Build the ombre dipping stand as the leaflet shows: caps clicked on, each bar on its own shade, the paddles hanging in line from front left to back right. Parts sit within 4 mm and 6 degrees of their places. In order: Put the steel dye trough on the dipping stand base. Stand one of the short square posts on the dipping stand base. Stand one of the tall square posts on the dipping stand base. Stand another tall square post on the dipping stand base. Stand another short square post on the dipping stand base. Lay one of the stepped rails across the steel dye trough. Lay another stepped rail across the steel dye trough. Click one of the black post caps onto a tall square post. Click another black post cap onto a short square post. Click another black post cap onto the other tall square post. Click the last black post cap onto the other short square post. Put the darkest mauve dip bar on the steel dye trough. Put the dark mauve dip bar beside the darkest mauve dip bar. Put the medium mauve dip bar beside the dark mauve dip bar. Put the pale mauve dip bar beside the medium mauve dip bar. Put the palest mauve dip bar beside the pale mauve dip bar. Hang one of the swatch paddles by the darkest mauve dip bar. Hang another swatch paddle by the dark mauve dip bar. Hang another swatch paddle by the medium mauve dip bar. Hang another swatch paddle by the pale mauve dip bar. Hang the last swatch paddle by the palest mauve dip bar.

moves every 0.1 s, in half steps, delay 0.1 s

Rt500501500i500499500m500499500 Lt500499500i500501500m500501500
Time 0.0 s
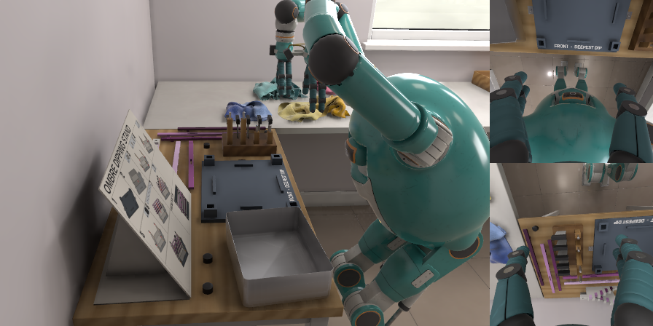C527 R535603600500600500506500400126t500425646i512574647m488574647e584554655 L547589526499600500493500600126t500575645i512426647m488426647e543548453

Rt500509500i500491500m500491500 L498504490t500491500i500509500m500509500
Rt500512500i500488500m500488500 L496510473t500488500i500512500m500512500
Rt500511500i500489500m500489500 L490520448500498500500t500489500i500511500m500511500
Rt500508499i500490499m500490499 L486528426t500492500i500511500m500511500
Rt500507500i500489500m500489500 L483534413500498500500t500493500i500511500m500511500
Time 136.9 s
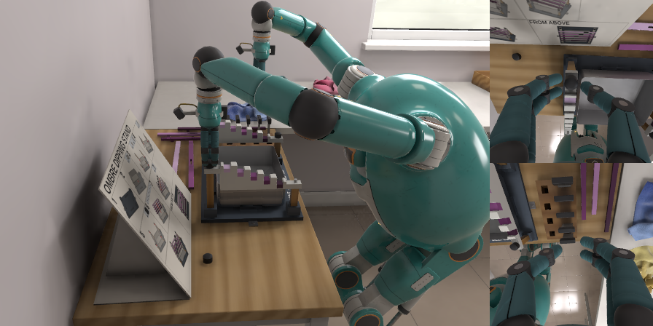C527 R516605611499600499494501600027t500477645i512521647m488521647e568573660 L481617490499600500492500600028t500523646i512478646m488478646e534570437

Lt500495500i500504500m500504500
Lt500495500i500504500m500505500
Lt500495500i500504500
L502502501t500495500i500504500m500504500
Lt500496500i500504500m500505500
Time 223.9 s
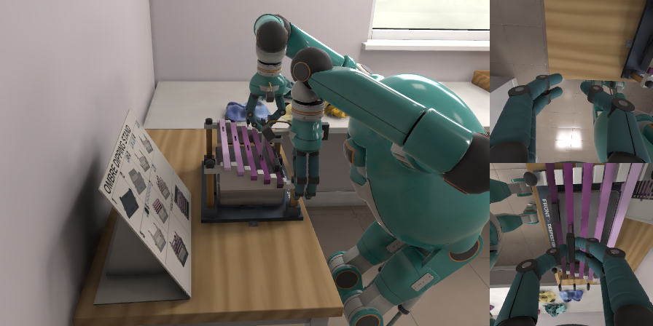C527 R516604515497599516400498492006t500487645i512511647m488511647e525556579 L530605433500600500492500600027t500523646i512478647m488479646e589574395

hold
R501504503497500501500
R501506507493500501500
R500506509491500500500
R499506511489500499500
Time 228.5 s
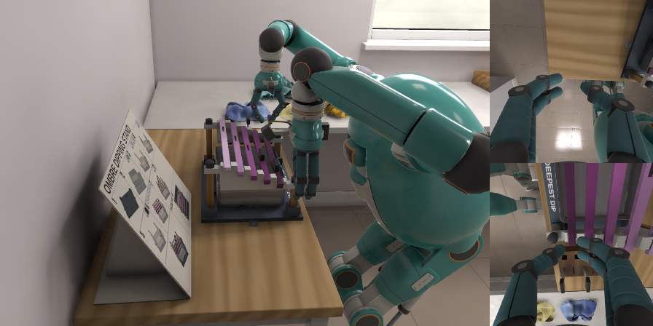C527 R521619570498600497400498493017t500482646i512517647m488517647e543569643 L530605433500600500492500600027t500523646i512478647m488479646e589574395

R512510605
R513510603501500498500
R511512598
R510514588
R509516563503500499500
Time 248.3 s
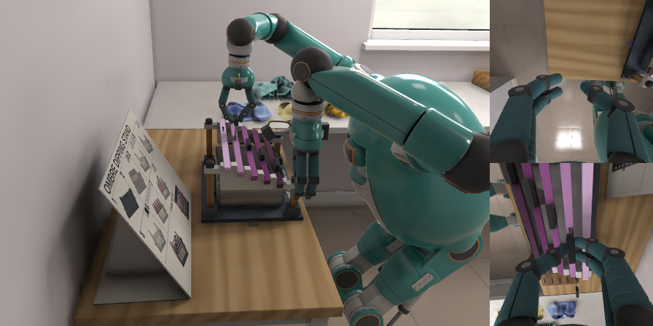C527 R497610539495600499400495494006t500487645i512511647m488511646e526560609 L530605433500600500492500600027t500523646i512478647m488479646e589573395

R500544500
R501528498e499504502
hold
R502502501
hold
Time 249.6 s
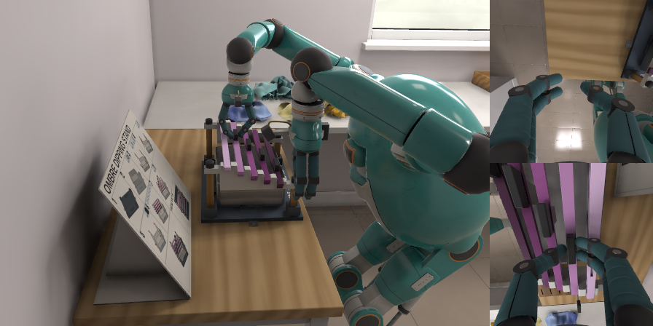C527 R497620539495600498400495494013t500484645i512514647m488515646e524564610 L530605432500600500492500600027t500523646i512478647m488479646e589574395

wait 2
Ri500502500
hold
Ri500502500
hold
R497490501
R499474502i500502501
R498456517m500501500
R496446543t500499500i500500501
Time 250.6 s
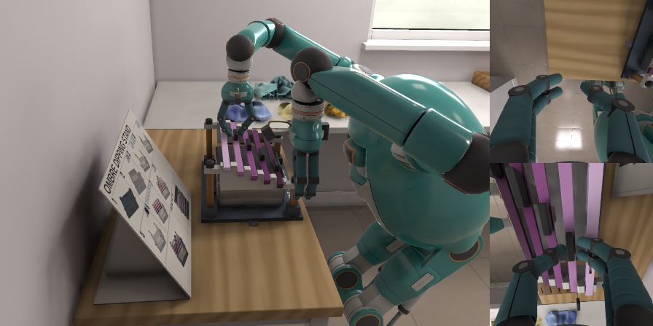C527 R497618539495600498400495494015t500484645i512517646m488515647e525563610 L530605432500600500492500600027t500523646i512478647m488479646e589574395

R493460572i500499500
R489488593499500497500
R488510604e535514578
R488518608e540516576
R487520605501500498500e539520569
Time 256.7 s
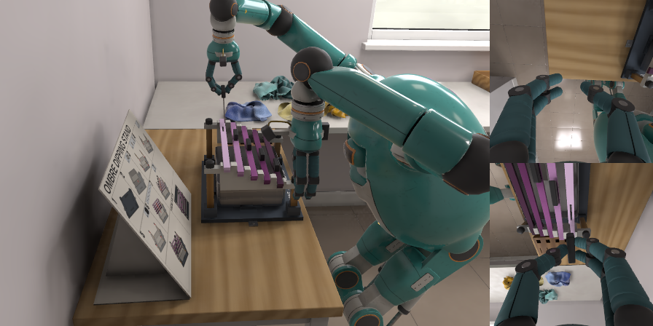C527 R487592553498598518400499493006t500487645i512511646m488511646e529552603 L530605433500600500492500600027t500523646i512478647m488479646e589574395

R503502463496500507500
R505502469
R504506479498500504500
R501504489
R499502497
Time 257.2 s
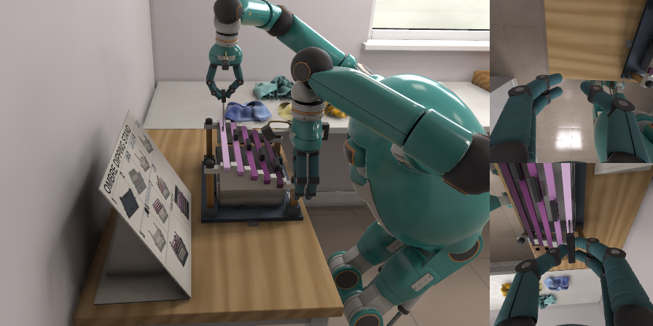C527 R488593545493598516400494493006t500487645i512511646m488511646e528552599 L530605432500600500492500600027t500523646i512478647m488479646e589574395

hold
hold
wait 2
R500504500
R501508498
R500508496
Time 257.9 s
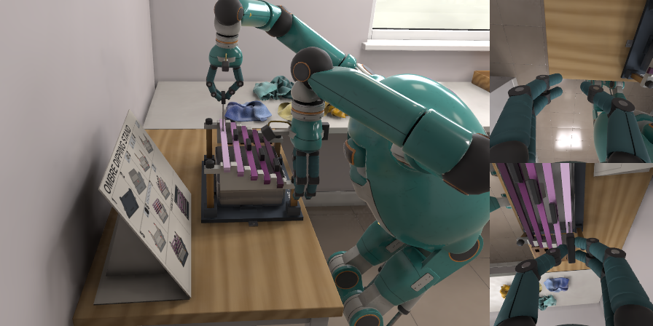C527 R488594545493599516400494493006t500487645i512511646m488511646e528552599 L530605432500600500492500600027t500523646i512478647m488479646e589574395

R500504491
R500502491
hold
R499504502497500501500
R501506507494500499500
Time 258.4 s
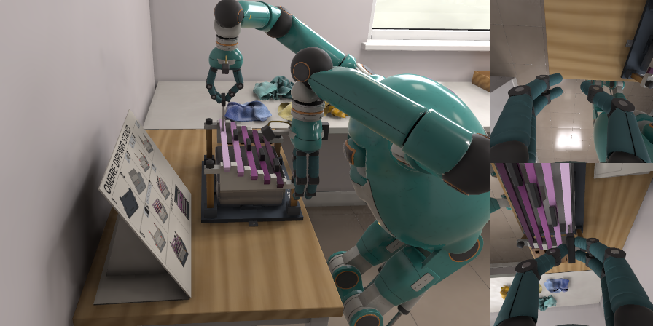C527 R488595543493599515400494493006t500487645i512511646m488511646e528553598 L530605432500600500492500600027t500523646i512478647m488479646e589574395

R500506509489500499500
R499506511489500499500
R499508511492500498500
R500506509494500499500
hold
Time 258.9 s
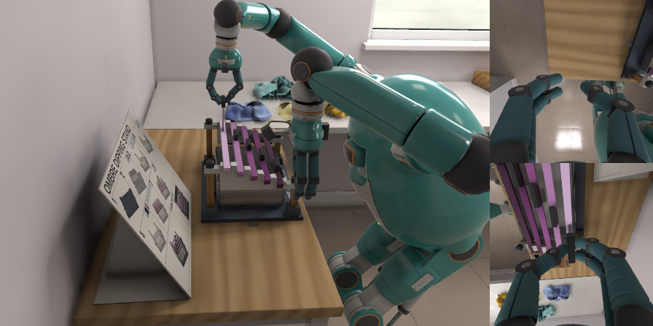C527 R488597546494600508400494493006t500487645i512511646m488511646e528554604 L530605433500600500492500600027t500523646i512478647m488479646e589574395

hold
hold
R499514506494500499500
R498530513489500499500
R499548515487500498500e502520541
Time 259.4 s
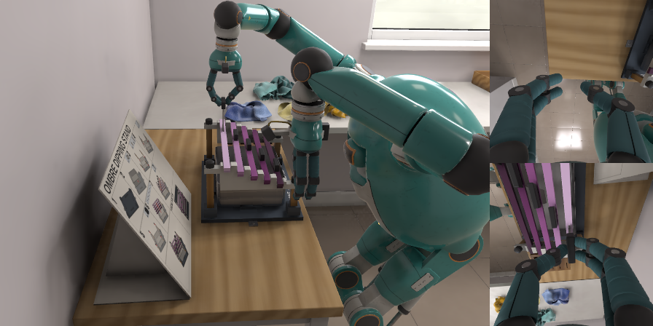C527 R488599547494600504400494493006t500487645i512511646m488511646e528556607 L530605432500600500492500600027t500523646i512478647m488479646e589574395

R498560513489498499500e501522538
R499562506493500501500
R499556502
R500542500
R500528500
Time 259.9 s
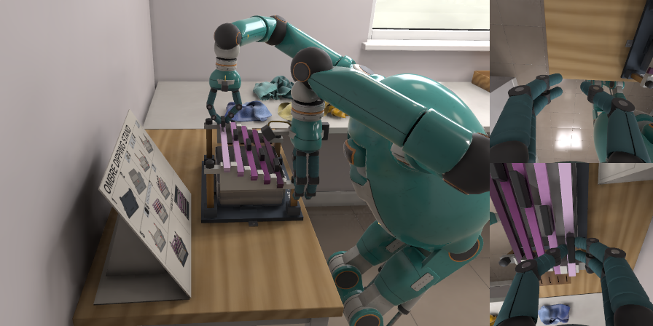C527 R487614549494600497400493494006t500487645i512511646m488511646e527562615 L530605432500600500492500600027t500523646i512478647m488479646e589574395

R502512501
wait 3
Rt500507497i500494498m500494498
Rt500501500i500499500m500499500
Rt500498500i500501500m500502500
R500502500t500497500i500503500m500503500
Ri500503500m500503500
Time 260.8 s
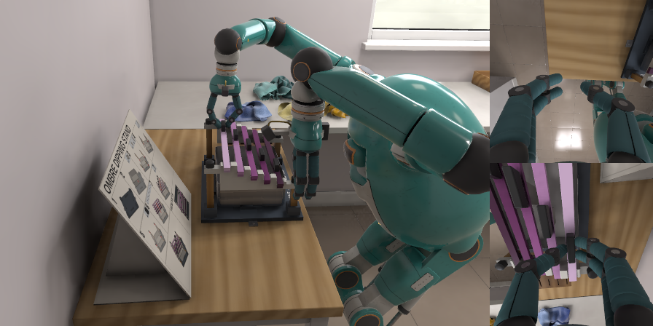C527 R487617549494600497400493494010t500485645i512513647m488513647e527563616 L530605432500600500492500600027t500523646i512478647m488479646e589574395

Rt500498500
Ri500502500m500503500
Rt500499500i500502500
Rt500499500
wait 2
R501482503
R505462507t500497500i500503500m500502500
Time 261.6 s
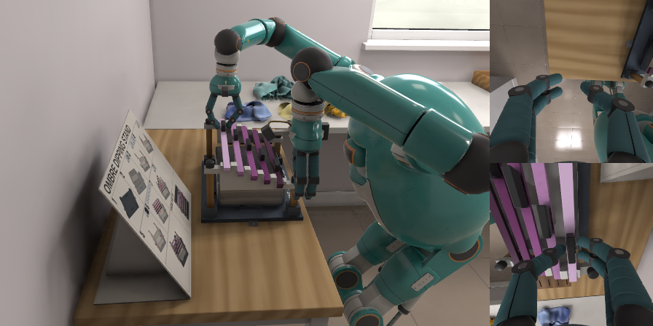C527 R487617549494600497400493494017t500482645i512516647m488517647e527563616 L530605432500600500492500600027t500523646i512478647m488479646e589574395

R520446526501500498500
R537442550t500496500i500504500m500504500
R552454571501500498500t500497500i500503500m500504500e546482564
R561468580500500496500t500496500i500504500m500504500e553490574
R563474583t500496500i500504500m500504500e556498575
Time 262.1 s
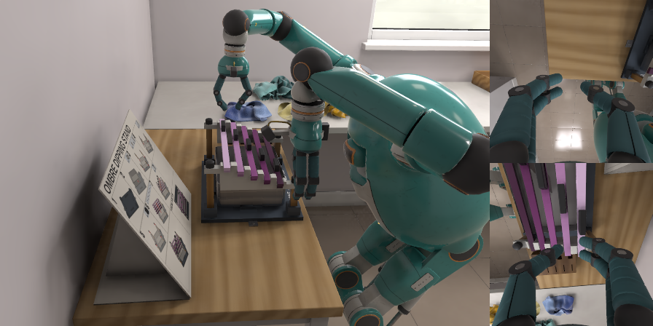C527 R495604559494600497400494494024t500479645i512520647m488520647e534559625 L530605432500600500492500600027t500523646i512478647m488479646e589574395

R561474583502498496500t500496500i500504500m500504500
R561476580503498495500t500496500i500505500m500505500
R555478573t500496500
R542484555502502496500i500503500m500503500
R527490536
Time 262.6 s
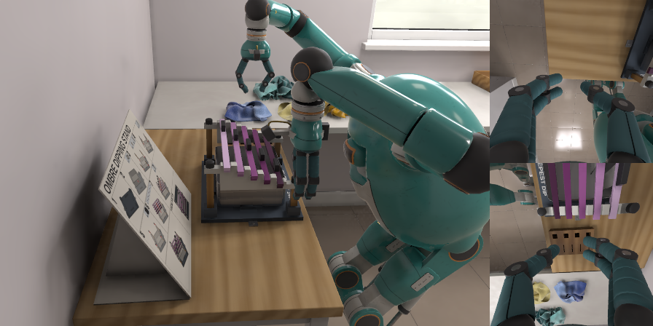C527 R512598581497600498400497493036t500473645i512526647m488526647e549561644 L530605432500600500492500600027t500523646i512478647m488479646e589574395

R512494517501500498500
hold
hold
hold
R500500500
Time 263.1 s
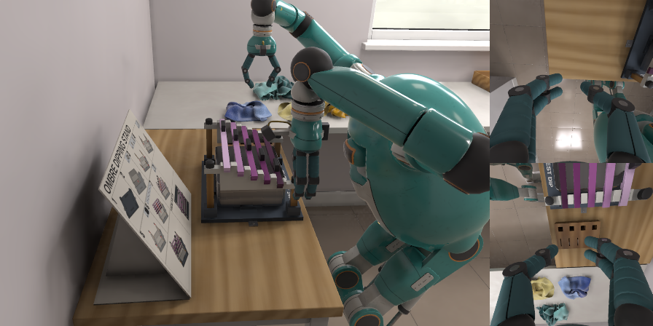C527 R515596586498600498400498493039t500471645i512528647m488528647e553562647 L530605432500600500492500600027t500523646i512478647m488479646e589574395

hold
hold
hold
hold
hold
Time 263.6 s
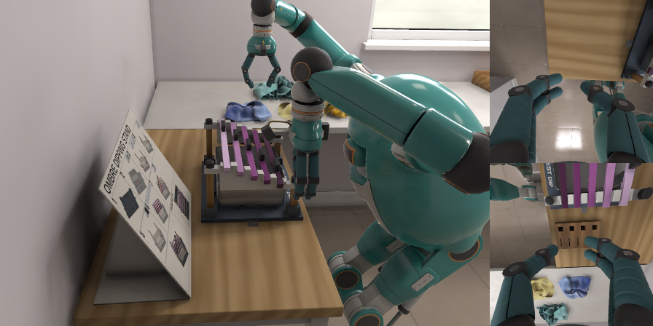C527 R515596586499600498400498493039t500471645i512528647m488528647e553562647 L530605432500600500492500600027t500523646i512478647m488479646e589574395

done
